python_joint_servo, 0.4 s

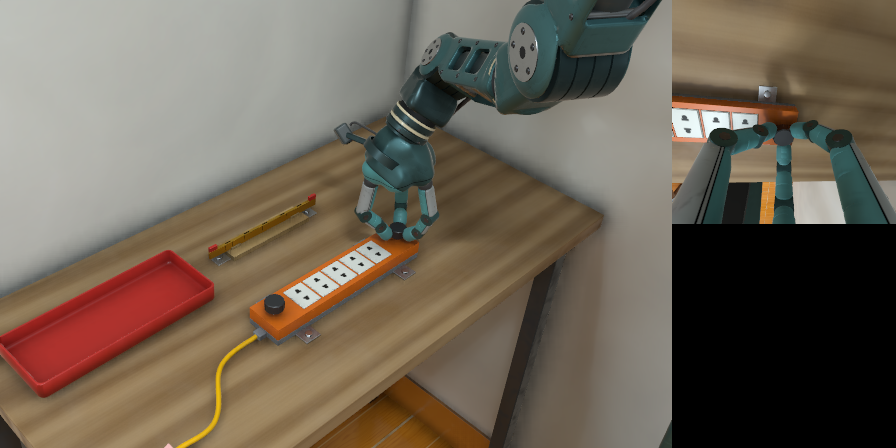R joints 27 14 54 35 -75 72, 405 -113 47, -3 -11 -99, -34 -93 11, 18, tips 0 -18 151, 15 9 152, -14 8 151. Torso joints 845. Base. Camera -174 577 733, 57 -56 -61, -67 -74 5
arm.servo_j([0.465, 0.242, 0.939, 0.610, -1.304, 1.250])
arm.gripper.move(0.018)
arm.move_thumb(0.000, -0.018, 0.151)
arm.move_index(0.015, 0.009, 0.152)
arm.move_middle(-0.014, 0.008, 0.151)
torso.move(0.845)
base.move(0.000, 0.000, 0.000)

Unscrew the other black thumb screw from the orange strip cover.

arm.servo_j([0.400, 0.399, 0.687, 0.298, -1.599, 0.483])
arm.gripper.move(0.003)
arm.move_thumb(0.000, -0.004, 0.145)
arm.move_index(-0.005, -0.003, 0.140)
arm.move_middle(0.003, -0.002, 0.141)
